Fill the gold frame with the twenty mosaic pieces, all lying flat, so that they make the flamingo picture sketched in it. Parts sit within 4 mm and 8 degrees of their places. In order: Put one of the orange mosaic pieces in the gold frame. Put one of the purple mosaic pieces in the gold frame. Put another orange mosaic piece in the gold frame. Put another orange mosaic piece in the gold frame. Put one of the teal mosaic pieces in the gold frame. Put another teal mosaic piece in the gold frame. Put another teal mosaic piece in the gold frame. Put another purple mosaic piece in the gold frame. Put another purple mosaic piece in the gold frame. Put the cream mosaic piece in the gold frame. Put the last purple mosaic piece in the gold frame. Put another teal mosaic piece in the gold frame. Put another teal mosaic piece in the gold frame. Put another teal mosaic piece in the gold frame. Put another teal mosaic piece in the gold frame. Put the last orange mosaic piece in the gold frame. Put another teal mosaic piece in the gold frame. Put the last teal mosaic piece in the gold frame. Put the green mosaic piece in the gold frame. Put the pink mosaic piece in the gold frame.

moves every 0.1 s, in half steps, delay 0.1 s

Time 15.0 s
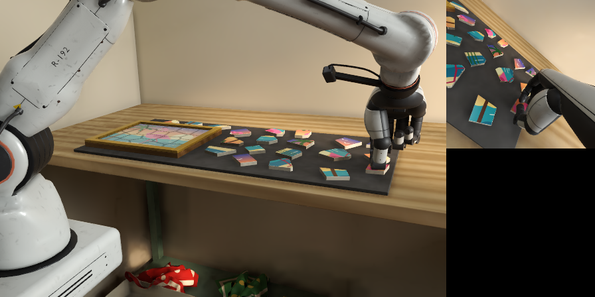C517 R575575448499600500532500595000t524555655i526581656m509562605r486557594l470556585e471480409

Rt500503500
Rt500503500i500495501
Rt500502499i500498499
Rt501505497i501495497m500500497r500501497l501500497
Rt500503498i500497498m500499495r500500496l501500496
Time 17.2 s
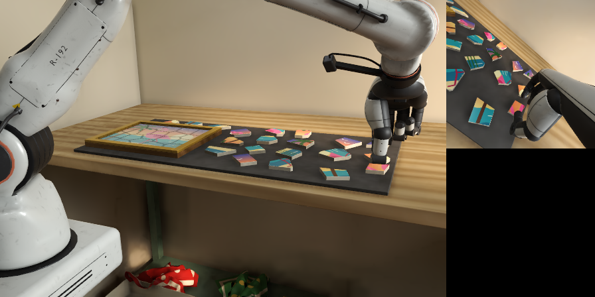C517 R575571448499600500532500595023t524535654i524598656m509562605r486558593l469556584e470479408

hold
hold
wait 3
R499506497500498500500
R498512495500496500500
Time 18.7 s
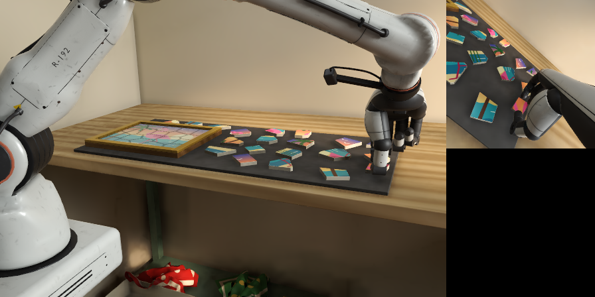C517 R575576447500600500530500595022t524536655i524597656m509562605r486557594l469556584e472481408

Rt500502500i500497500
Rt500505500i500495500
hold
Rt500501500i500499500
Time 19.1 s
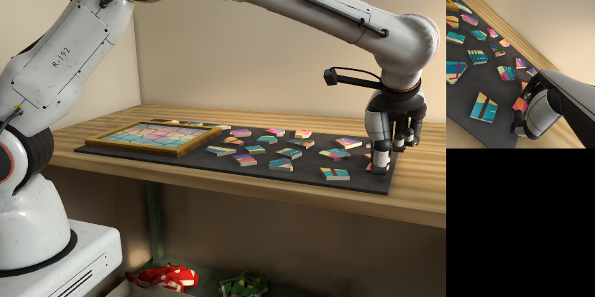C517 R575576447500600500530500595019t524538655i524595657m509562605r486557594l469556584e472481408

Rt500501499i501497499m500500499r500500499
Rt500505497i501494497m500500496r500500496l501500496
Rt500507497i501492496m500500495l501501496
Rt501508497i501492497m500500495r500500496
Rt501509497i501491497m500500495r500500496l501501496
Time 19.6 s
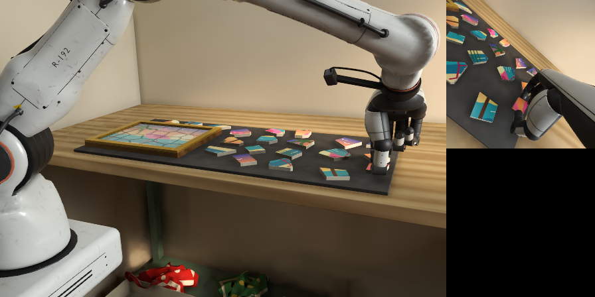C517 R575576447500600500530500595019t524538655i524594656m509562602r486557591l470556581e472481408

Rm500500496r500500496
Rm500500496r500501496l501501497
R498496499m500500496r500501496l500501497
R498482499
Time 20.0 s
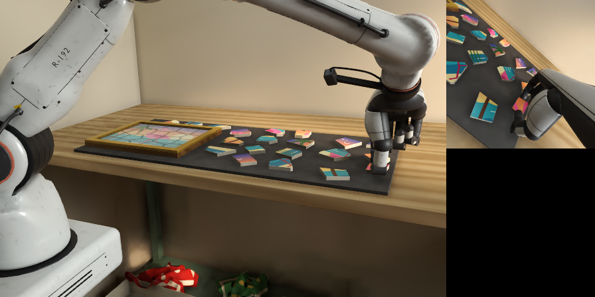C517 R575576447500600500530500595019t524538655i524594657m509562596r486557586l470557577e472481408

R496468500m500500496r500501496l500501497
R486462507498504499500
R473468516500510500500m500501497r499501497l500501497
R451480530500518500500
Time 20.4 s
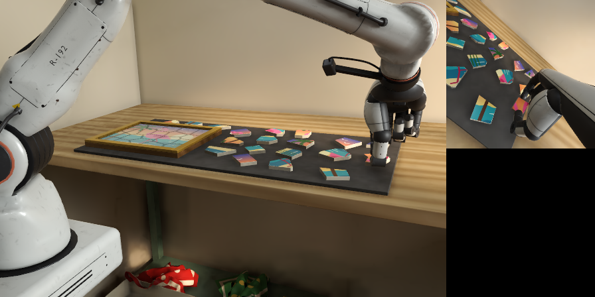C517 R574571448500600500531500595019t524538655i524594657m509562591r486558582l470559574e469479408

R430492543500526500500m500502498r499502498
R405496558500534500500
R390496566500538500500
R389498566498538499500
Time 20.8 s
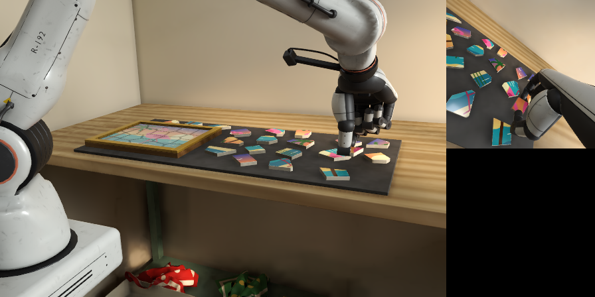C517 R560569457500600500549500587020t524538655i524594657m509564589r486560580l469559572e453468411

R395498562500538500500
R412498552500532500500
R430498543500524500500
R441498537500520500500
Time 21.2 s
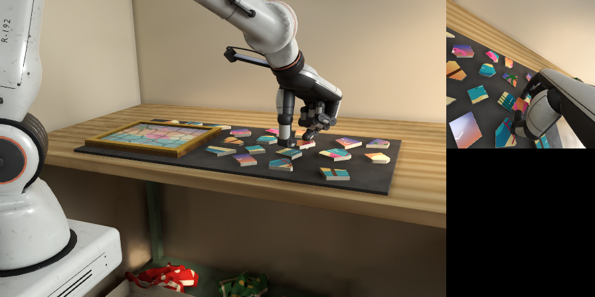C517 R538569470501600500571500570020t524538655i524594657m509564589r486560580l469559572e430460411

R445498534501520503500
R445498534501520503500
R447498533500520500500
R446500532500520500500
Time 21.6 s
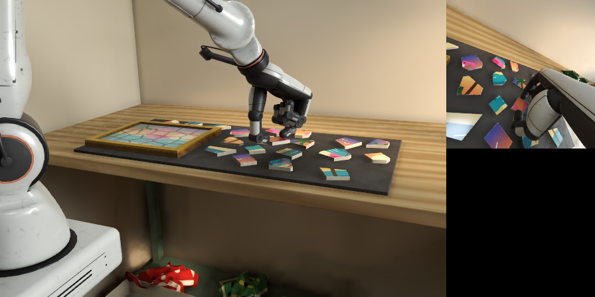C517 R526569478500600500581500558020t524538655i524594657m509564589r486560580l469559572e421459409

R446500530499520502500
R447500533499520502500
R444498536501522503500
R439498536502522501500
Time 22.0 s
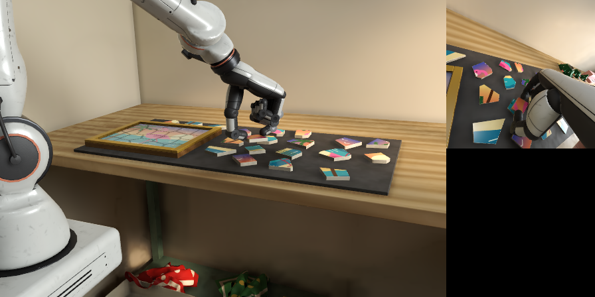C517 R514569485501600500589500545020t524538655i524594657m509564589r486560580l469559572e415458407

R437500537500522500500
R426500545499528502500
R408500557499536502500
R395498566499540502500
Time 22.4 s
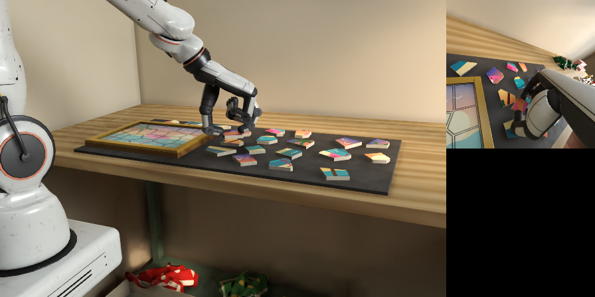C517 R500569494501600500596499528020t524538655i524594657m509564589r486560580l469559572e413458406

R389498570499540502500
R386500571499542502500
R384500570500542504500
R393502565499538506500
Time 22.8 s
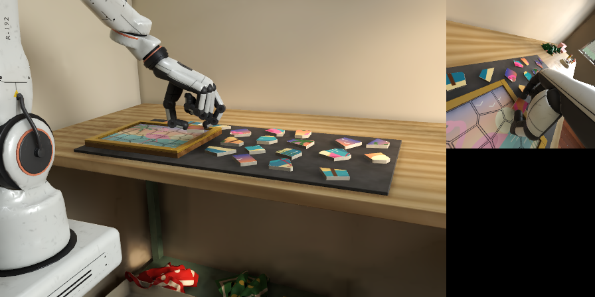C517 R477568509503600500600497497020t524538655i524594657m509564589r486560580l469559572e416459415

R409504555499534506500
R430506543498526504500
R454506528498516504500
R476506513499508506500
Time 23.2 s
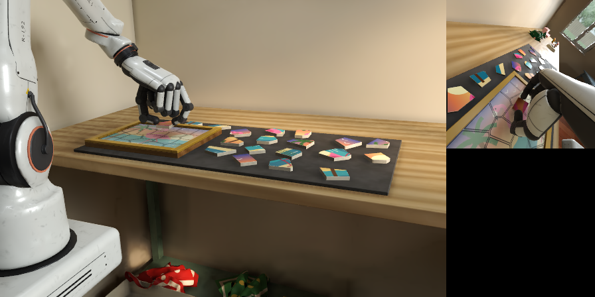C517 R457568521503600500596497472020t524538655i524594657m509564589r486560580l469559572e415462431

R492504503
hold
hold
hold
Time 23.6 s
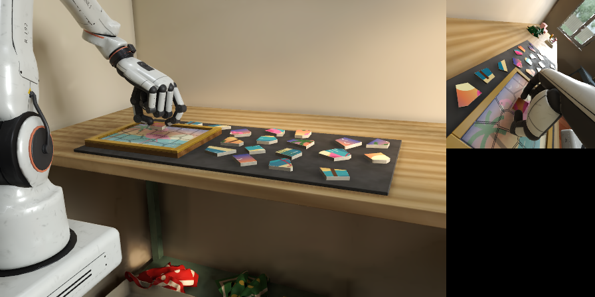C517 R454569523501600499595499468020t524538655i524594657m509564589r486560580l469559572e414463435

hold
hold
R503498497
hold
hold
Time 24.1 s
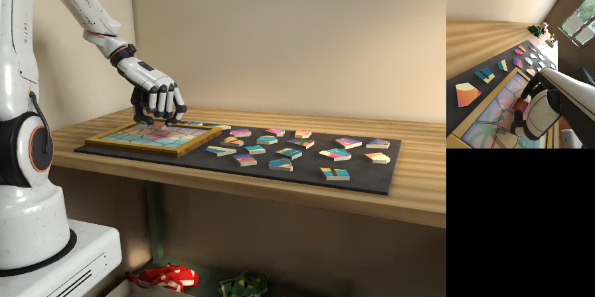C517 R454569523500600500595499468020t524538655i524594657m509564589r486560580l469559572e414463434

hold
R500504496
R501510494
R501514494
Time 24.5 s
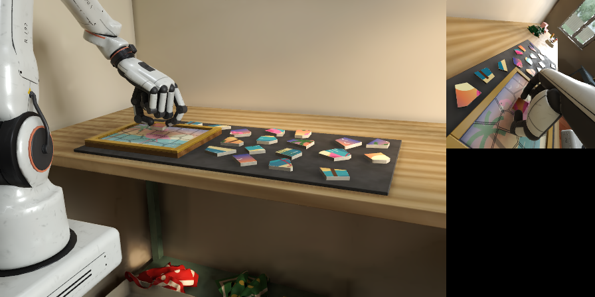C517 R454570523500600500595499468020t524538655i524594657m509564589r486560580l469559572e415463434

R502514496
R501510498
R501504498t501507498i501493497r500501499
Rt500502499i500498499r500501500
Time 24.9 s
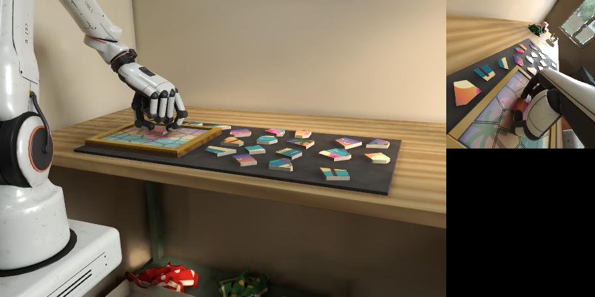C517 R454573522500600499595499468020t524538655i524594657m509564589r486560580l469559572e415464435

R501500498t500499500i500501500r500499500
Rt500498500i500502500r500499500
Rt500497500i500503500
Rt500499500m500499503r500500502l500499502
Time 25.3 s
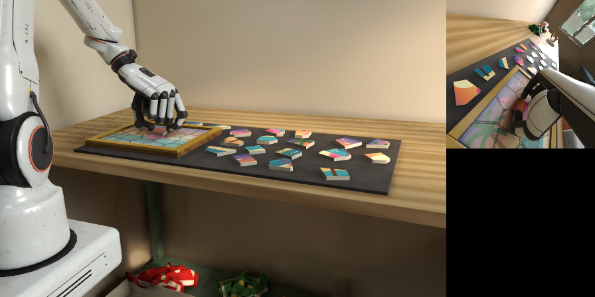C517 R454573522500600499595499468022t524536655i524595656m509564589r486559580l469559572e415464435

Rm500499508r500497504
Rm500497511r500498508l500499506
Rm500498510r500499506l502496506
Rm500500508r500500504l501498508
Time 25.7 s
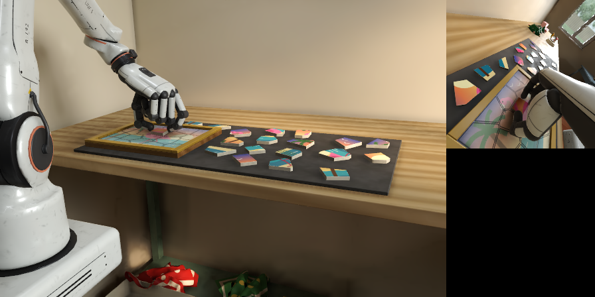C517 R454573522500600500595499468022t524536655i524597657m509561598r486557586l469558576e415464435

Rm500501505r500500503
R501496498m500501503r500500503l500501504
R501488498r500500503l501500503
R501480498m500500501r500500503
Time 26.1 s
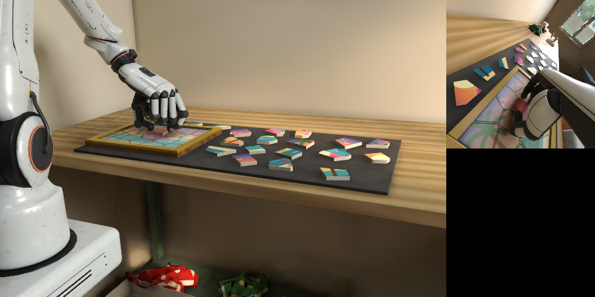C517 R455572522500600500595499468022t524536655i524597657m509562605r486557590l469556583e415464435

R506476492500498500500r500500503
R517480482500496500500t500501500i500499500
R533488467500490500500
R546494453500484500500
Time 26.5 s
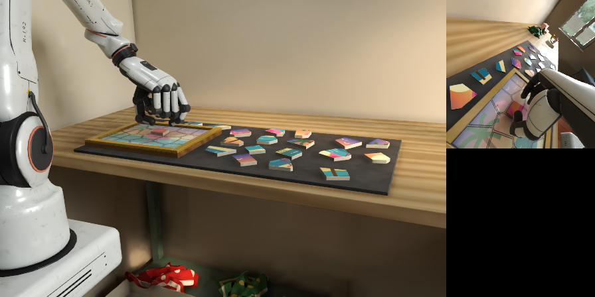C517 R457568520500600500596500471022t524536655i524597657m509562605r486557593l470556585e415462432

R561496440501480498500
R570498429501478498500
R574498424500478500500
R575498422500476500500
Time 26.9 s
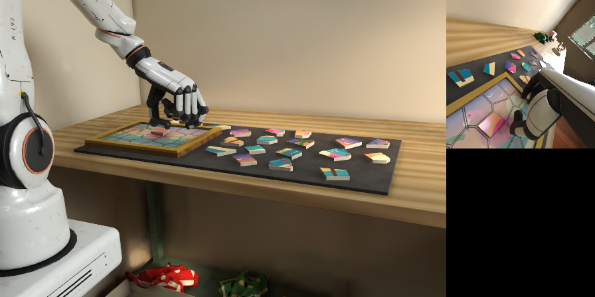C517 R470568507500600500599500486021t524537655i524596657m509562605r486557593l470556585e415459418

R574498424501476498500
R576498425501476498500
R574498426499478497500
R576498425500478496500
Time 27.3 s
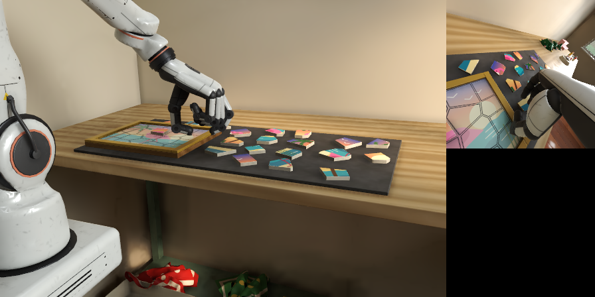C517 R486568491499600500600501505021t524537655i524596657m509562605r486557593l470556585e412458403

R574498424502476496500
R574498424501476498500
R565498435499480497500
R555498448500484496500
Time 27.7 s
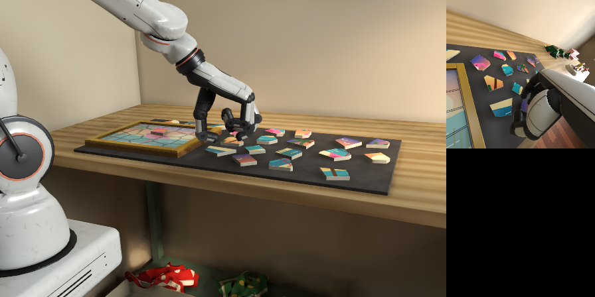C517 R502568475499600501597501523021t524537655i524596657m509562605r486557593l470556585e405459397

R539508463499490497500
R524518476499494497500
R512514488
hold
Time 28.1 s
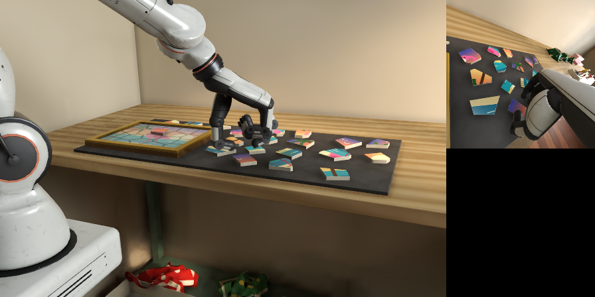C517 R509571468499600500595501530021t524537655i524596657m509562605r486557593l470556585e405459399

hold
R498500499
hold
R498506499
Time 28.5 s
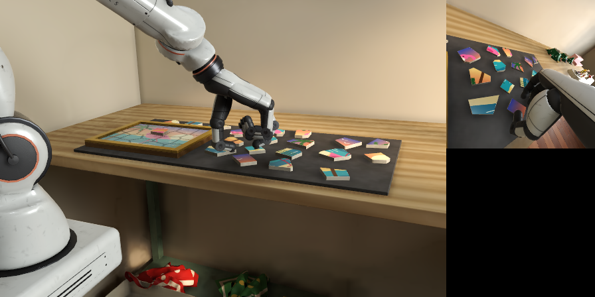C517 R509571467500600500595500530021t524537655i524596657m509562605r486557593l470556585e405459399

R497514501500502500500
R497520501
R500520500
R500516500
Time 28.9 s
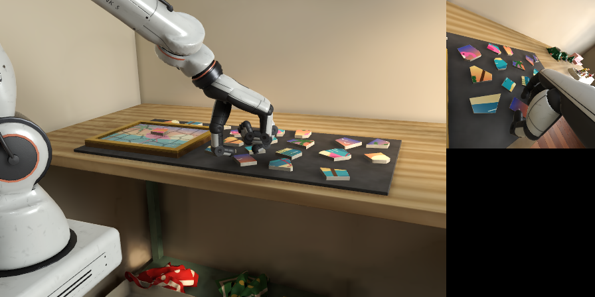C517 R509574467500600500596500529021t524537655i524596657m509562605r486557593l470556585e406459400

R500510500
R500504500
hold
hold
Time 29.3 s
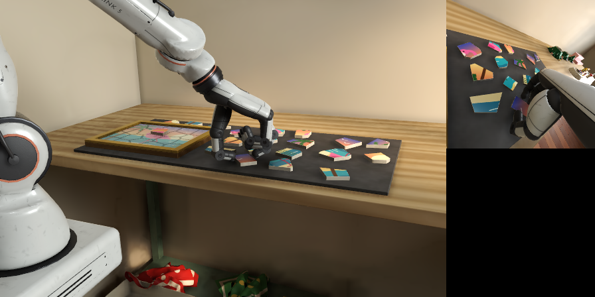C517 R509576468500600500596500529021t524537655i524596657m509562605r486557593l470556585e407458401

Rt500502500i500497500
Rt500505500i500495500
Ri500495500
Ri501495500
Rt500499499i501498499
Rt500502498i501496498m500500498r500500498l500500498
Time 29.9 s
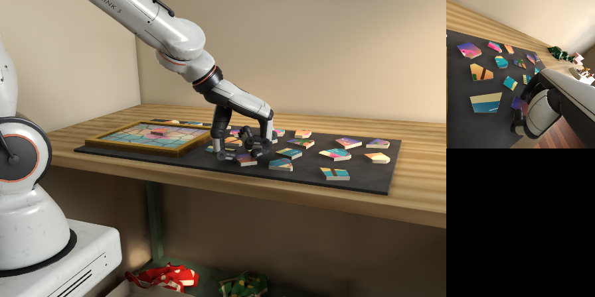C517 R509576468500600500596500529016t524540655i524593657m509562605r486557593l470556585e407458401

Rt501506497i501494497m500499495r500500496l500500496
Rt501508497i501493497r500500496l501500496
Rt501509497i501492497m500500495r500500496l501501496
Rm500500495r500500496l501501496
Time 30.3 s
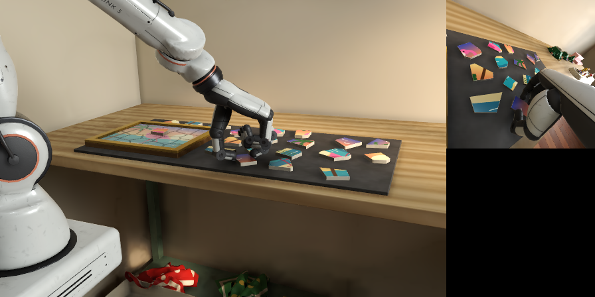C517 R509576468500600500596500529016t524539654i525591656m509561601r486557590l470556581e407458401

Rr500501496
Rm500500496r500501496l500501497
Rm500500496r500501496l500501497
hold
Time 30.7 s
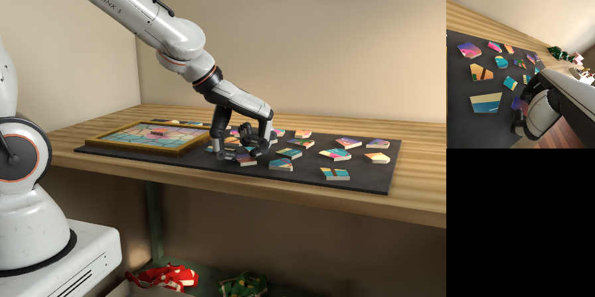C517 R509576468500600500596500529016t524539654i525591656m509561596r486557585l470557577e407458401

Rm500501496r499501497l500501497
hold
R498500499m500501497r499502498l500501498
Rm500502498r500502498
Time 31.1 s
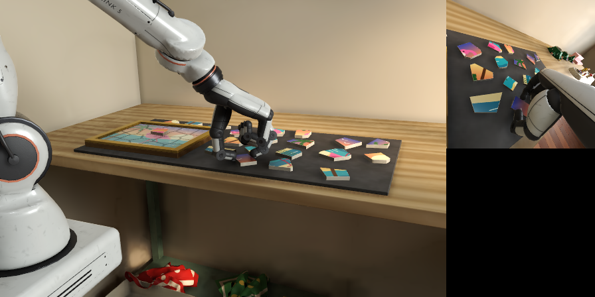C517 R509576468500600500596500529017t524539654i525591656m509562591r486558581l469559574e407458401

hold
hold
R500484500
R499468502
R495462511500504500500
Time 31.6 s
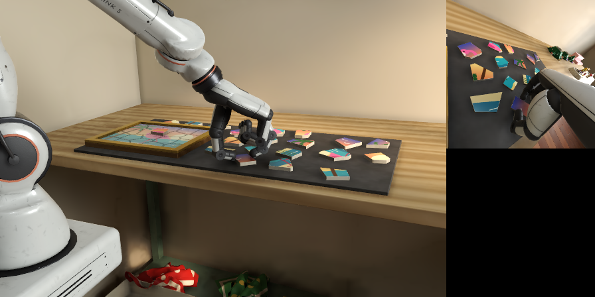C517 R509575468500600500596500529017t524539654i525591656m509564589r486560580l469559573e407459400

R487470523499508502500
R478482543499516502500
R469494563500524500500
R460498583500532500500
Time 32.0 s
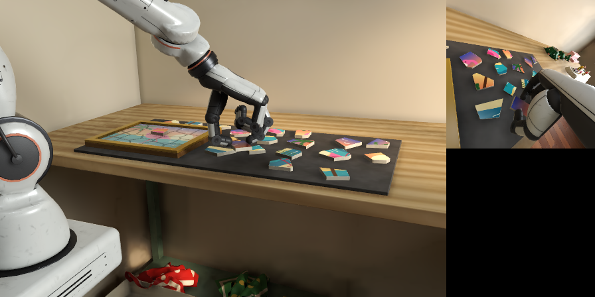C517 R506569473500600500597500522017t524539654i525591656m509564589r486560580l469559573e406459399

R451500597500538500500
R448500604500542500500
R448502604499542502500
R449500602499540502500
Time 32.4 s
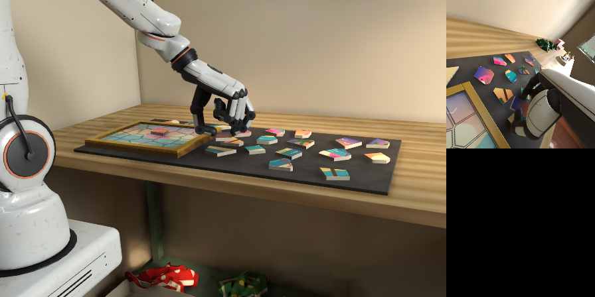C517 R498568489501600500600499499017t524539654i525591656m509564589r486560580l469559573e415458409

R451496598501538503500
R455496589501534503500
R462500573501528503500
R475504550501518503500
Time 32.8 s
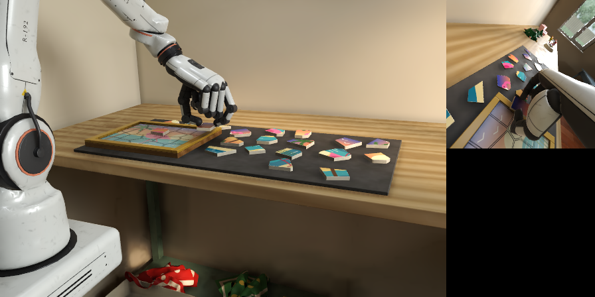C517 R487567514502600500594498466017t524539654i525591656m509564589r486560580l469559573e421462430

R485508528500510504500
R495506511500506504500
R499502502
hold
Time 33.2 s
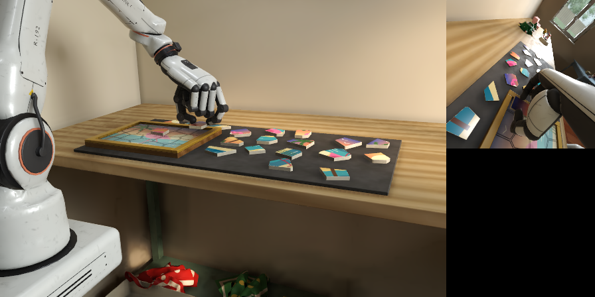C517 R483569521501600499590499456017t524539654i525591656m509564589r486560580l469559573e423466440

hold
hold
hold
R502496496
hold
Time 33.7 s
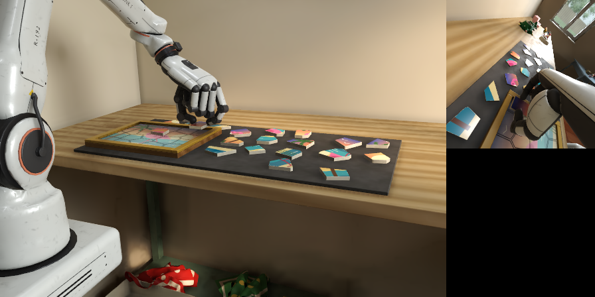C517 R483569522500600500590500456017t524539654i525591656m509564589r486560580l469559573e423466440

hold
hold
R501502498501500498500
R501508498
R499510497
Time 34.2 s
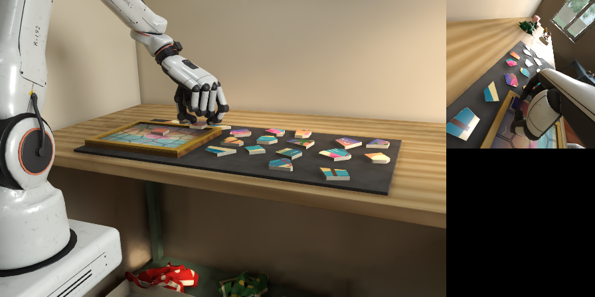C517 R483569521501600500590499456017t524539654i525591656m509564589r486560580l469559573e423466440

R501510498503500499500
R500508500
R499506497t501507498i501494498r499501499
R499502497t500502499i500498499r500501500
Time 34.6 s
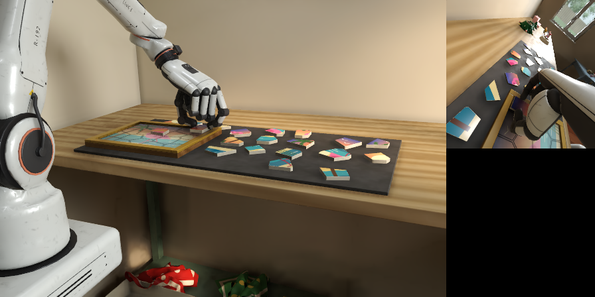C517 R483571521501600501590499456017t524539654i525591656m509564589r486560580l469559573e423466440

Rt500499500i500501500r500499500
Rt500498500r500499500
Rt500497500i500503500
Rt500499500m500499505r500499502l500499502
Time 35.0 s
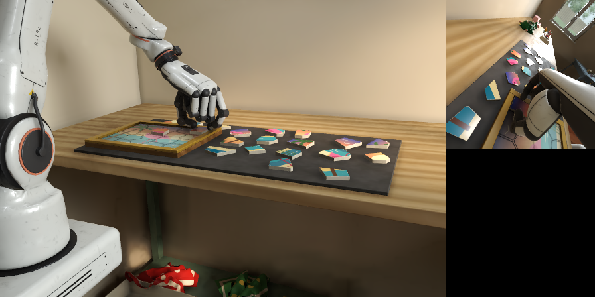C517 R483572521501600501590499456018t524538654i525592656m509564589r486559580l469559573e423466440

Rm500498510r500499505l501496504
Rm500497511r500499505l501497507
Rm500499510r500499509l501499504
Rm500500506r500499507l500500503
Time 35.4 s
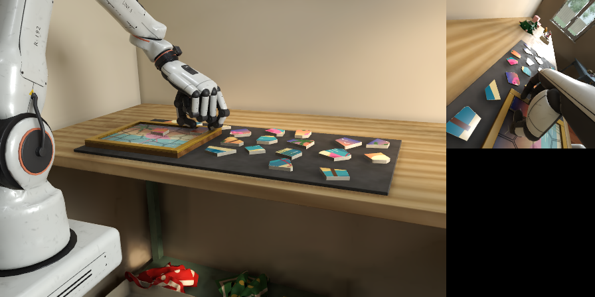C517 R483572521501600501590499456020t524537654i525594656m509562598r486558584l469556577e423466440

Ri499501500m500501504r500499506l500500502
Rl500500502
Rr500500503l501500502
Rm500500501l501500502
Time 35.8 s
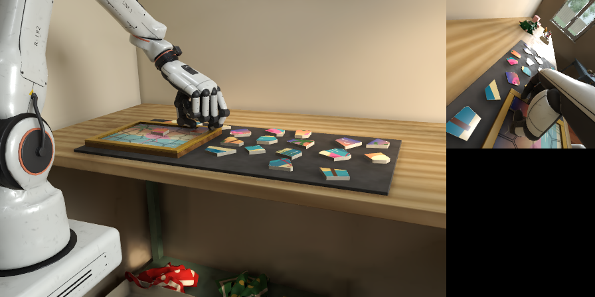C517 R483572521501600501590499456020t524537654i524595656m509562605r486557592l469556581e423466440

R501490498l501500503
R503482499
R510480498l500500502
R523484497t499499500i500501500
R546490497500498500500
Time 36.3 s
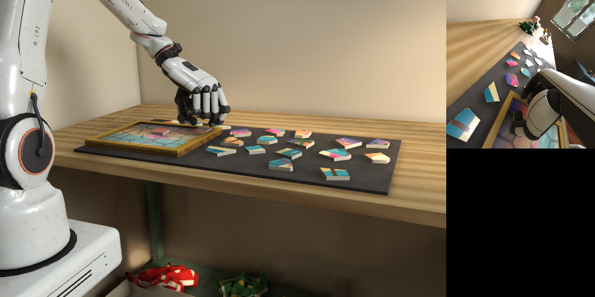C517 R484569521501600501590499456020t524537654i524596656m509562605r486557594l470556584e423466439

R566496495499496502500
R587498493499494502500
R599498495500494500500
R606498494501496498500
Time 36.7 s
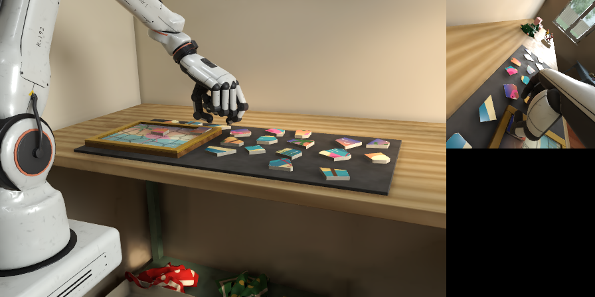C517 R497568521500600500591500459021t524536654i524597657m509562605r486557594l470556584e428467441

R609498493501496498500
R606498494501494498500
R608498494501494498500
R608498494502494496500
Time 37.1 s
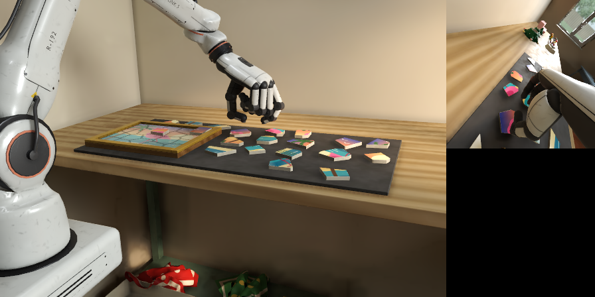C517 R521568520499600499593501462021t524536654i524597657m509562605r486557594l470556584e437471444

R604498495502494496500
R592498496
R577498496501496498500
R552506497
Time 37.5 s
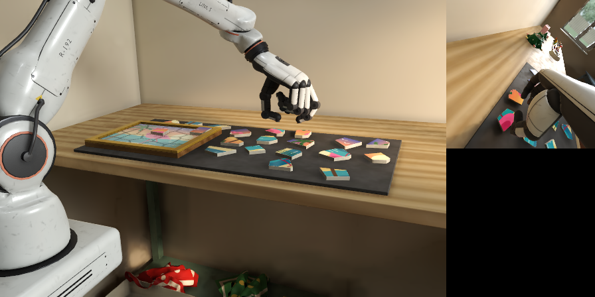C517 R543568518499600499594501466021t524536654i524597657m509562605r486557594l470556584e447477448

R529514498
R511512501
hold
hold
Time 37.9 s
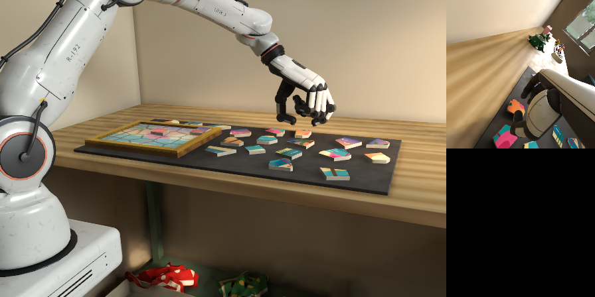C517 R551571518499600499594501467021t524536654i524597657m509562605r486557594l470556584e452481449

hold
hold
hold
R496498500
hold
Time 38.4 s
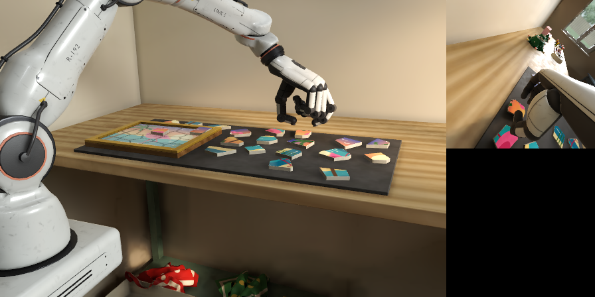C517 R551571518500600500594500467021t524536654i524597657m509562605r486557594l470556584e452481449

hold
hold
R498506499
R498514499
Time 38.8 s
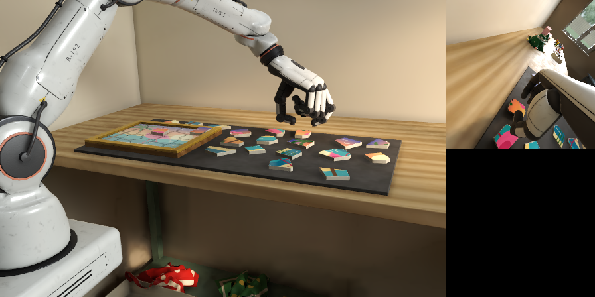C517 R551571518500600500594500467021t524536654i524597657m509562605r486557594l470556584e451481449

R498520499
R499516497
R499512497
R501508498
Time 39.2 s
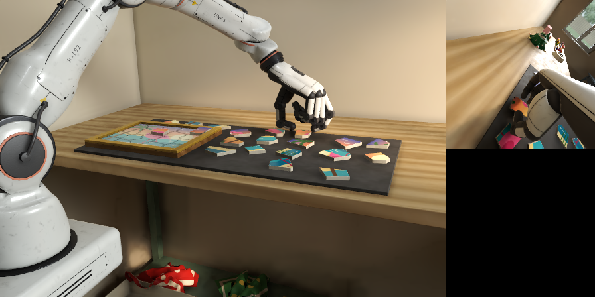C517 R551575518500600500594500467021t524536654i524597657m509562605r486557594l470556584e452481450

R498504499
R498500499
hold
Rt500504500i500497500
Rt501506500i501495500
